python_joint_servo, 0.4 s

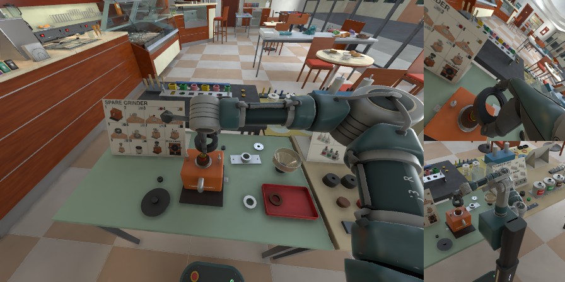R joints 100 21 -95 113 61 -86 93, 500 66 246, 0 0 -100, 100 1 0, 84, tips 15 0 125, 24 100 126, 6 98 125, -10 41 57, -21 40 52. Torso joints 688. Base. Head 6 46. Camera 134 7 631, 69 7 -72, 10 -99 0
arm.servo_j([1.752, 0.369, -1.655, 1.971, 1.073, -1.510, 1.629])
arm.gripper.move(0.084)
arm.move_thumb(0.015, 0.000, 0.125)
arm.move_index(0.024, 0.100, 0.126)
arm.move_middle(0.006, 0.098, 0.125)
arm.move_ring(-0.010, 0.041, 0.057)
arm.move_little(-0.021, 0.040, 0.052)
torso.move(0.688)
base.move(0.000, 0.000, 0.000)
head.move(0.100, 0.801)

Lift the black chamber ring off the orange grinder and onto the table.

arm.servo_j([1.688, 0.477, -1.714, 1.817, 1.007, -1.330, 1.439])
arm.gripper.move(0.069)
arm.move_thumb(0.016, 0.023, 0.124)
arm.move_index(0.023, 0.091, 0.127)
arm.move_middle(0.006, 0.087, 0.125)
arm.move_ring(-0.010, 0.043, 0.056)
arm.move_little(-0.021, 0.041, 0.051)
